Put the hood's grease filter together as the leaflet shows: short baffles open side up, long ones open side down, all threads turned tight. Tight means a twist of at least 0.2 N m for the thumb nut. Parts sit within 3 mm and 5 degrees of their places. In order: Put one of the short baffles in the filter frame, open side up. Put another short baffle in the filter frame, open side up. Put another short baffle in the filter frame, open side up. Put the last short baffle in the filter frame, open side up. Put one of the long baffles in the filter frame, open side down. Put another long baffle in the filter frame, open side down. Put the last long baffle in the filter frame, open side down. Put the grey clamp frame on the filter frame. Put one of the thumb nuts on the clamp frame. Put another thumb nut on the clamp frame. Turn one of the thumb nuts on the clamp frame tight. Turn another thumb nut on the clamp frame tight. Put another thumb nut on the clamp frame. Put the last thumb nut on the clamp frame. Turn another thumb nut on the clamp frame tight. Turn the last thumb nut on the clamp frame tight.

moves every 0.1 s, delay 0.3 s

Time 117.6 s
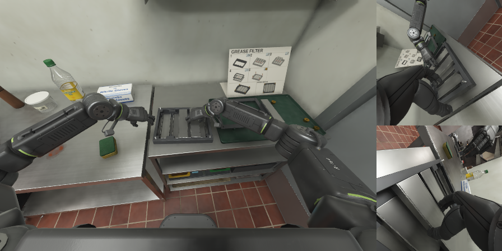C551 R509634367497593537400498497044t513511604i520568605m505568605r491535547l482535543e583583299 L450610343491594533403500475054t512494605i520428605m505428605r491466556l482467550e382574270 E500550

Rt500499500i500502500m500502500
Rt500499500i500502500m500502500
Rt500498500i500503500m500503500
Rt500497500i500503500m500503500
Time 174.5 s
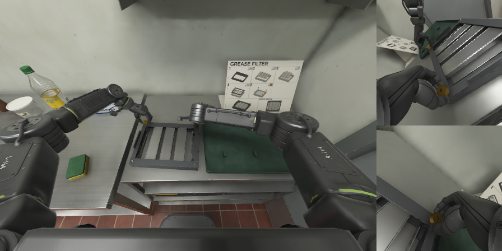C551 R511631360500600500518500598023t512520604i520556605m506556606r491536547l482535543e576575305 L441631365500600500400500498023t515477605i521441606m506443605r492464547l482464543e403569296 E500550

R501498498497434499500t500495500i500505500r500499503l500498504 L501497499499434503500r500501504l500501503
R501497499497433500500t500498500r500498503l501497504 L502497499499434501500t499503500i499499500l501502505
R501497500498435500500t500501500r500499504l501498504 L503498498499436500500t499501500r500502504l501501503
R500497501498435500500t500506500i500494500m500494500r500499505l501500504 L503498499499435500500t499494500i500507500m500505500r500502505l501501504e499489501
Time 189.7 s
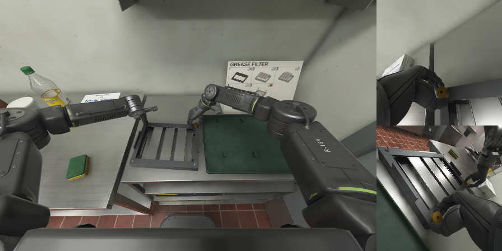C551 R511632360510599502403510477020t512523604i520556605m505556605r492534553l482533549e571567308 L441631364505599491542490410021t510478604i520445605m505445604r492466553l482467549e399561295 E500550

R502500500501568502500e515460499 L503500499500567500500r500500498l500500498
R502500500501566503500r500500498l500500498e505463501 L503500499501566500500
R502500499501565503500 L503500499501565499500t502487496i499509497r499500498l500500498
R502500499501567502500 L503500499501567499500
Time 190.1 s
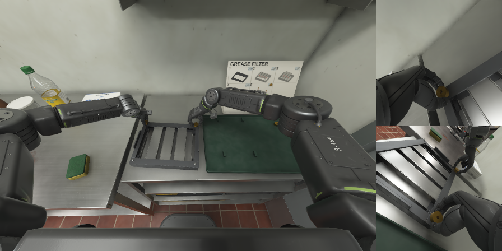C550 R511631360513599498403513521020t512523604i520556606m505556605r492533551l483533547e578562308 L442631365500599489498489401020t512477604i519444606m505445604r492466551l483467547e395559292 E500550

R502500499501571501500i499493498r500501498l500501499 L503500498500572499500
R503500500502576501500e476505508 L503500497500576499500
R503500500502579500500 L503500496500579498500t501487497r500499499l500499499
R503500500503565500500 L503500496500566497500
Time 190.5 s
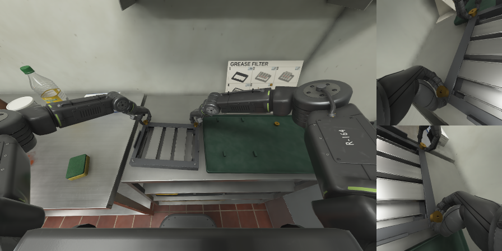C551 R512631360508599491434512574020t513523604i520556606m505555605r492533550l482533545e579552308 L442631365493599491441488420020t511477604i519444605m505445605r492467549l482467545e394559291 E500550

R502500500502543499500r499501499l500501499 L503500496499543497500
hold
hold
Lt501486496r500499499l500499499
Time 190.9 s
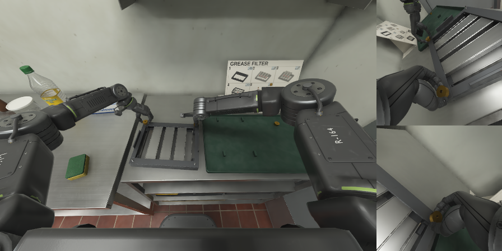C551 R511631360498599489515512598020t513523604i520556605m505555605r492534548l482534544e571553310 L442631365488599500401488494020t512477604i519444605m505445605r492466548l482466543e403566298 E500550

hold
Rm500495498r500501499
hold
Ri499495499m500496499r500501500 L501500498t502487496i500507498r500499500
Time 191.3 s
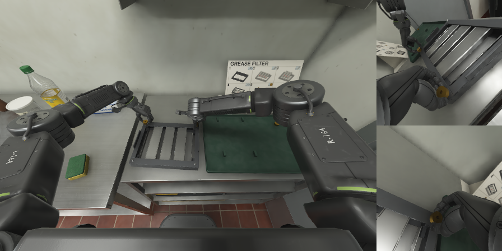C551 R511631360497599490533510594020t513522604i520555605m505554605r491535547l482535543e568554311 L442631365490599502401490512020t511478604i519445605m505445604r492466548l482466543e407567300 E500550

Rt500507499i500498500m500498500 Lt501494498i500503499m500502499
R502499499t500499500i500501500m499500500r500499500 L501499497t500501500i499500500m500499500r500501500
Rm500501500 Li499499500r500501500
R502498499t500499500i500502500m500502500 L501498498500500500500t500501500i500498500m500498500
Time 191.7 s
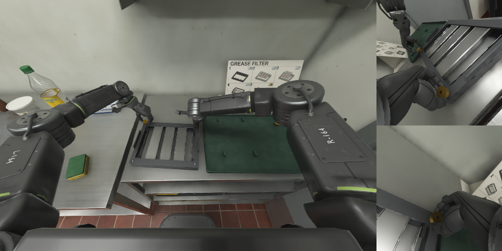C551 R511631360497599490533510594020t513522604i520555605m506554605r491536547l482535543e568554311 L442631365490599502401490513020t510478604i519445605m505445604r492465547l481465542e407567300 E500550

R501497499500485500500t500499500i500502500m500503500e507494499 L501497499500485500500t500501500i500497500m500498500e492495496
R500496499500462500500t500497500i500503500m500504500 L501496499500462500500t500503500i500496500m500497500
R499496499500440500500t500494500i500506500m500506500r500499502l500500501 L501496500500441501500t502506500i500495500m500494500r500500503l500500502
R500497498500427500500t500494500m500506500r500499505l500498504 L500496499500428500500t502505500i501496500r500501503l500501502
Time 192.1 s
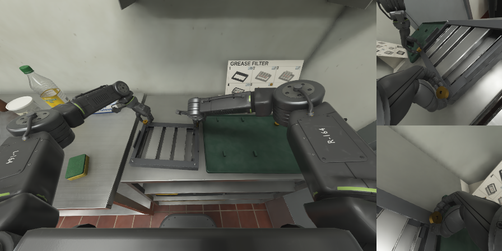C551 R512631360497599490533510594023t513520604i520556605m505555605r491535547l482535543e568554311 L442631364490599501401490513023t510480604i519444605m505444605r492465547l481465542e407567299 E500550

R500497498500425501500t500497500m500504500r500499504l500499503e523492493 L501496499501426499500t502503500i501497500r500501506l501502505e472476479
R500498499501428501500t499500500l501498503 L502497499502429498500l500501503e482474487
R500498500501432502500t500505500i499496500m500496500r500500505l501499504 L502498499502432498500t501495500i500503500m500502500r500500505l501501505
R499498500501434502500t500506500i499494500m500495500 L502499499501434498500i500504500m500504500
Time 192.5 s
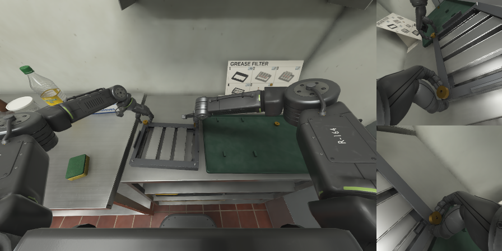C551 R511631360503599488484512598034t513515604i520562605m505562605r492534549l482534544e575552309 L442630364488599495407487464034t511485604i519438605m505438605r492466549l481465544e398564294 E500550

R500499500501434502500 L501499500501434498500
R500500499500430502500t500504500i500494500m500495500 L500499501502431499500t500496500i500504500m500504500
R500502497500426502500t500504500i500499500m500495500 L499501501502427500500t500497500i500504500m500504500
R500502496500439503500 L499501500502439500500t500497500i500504500
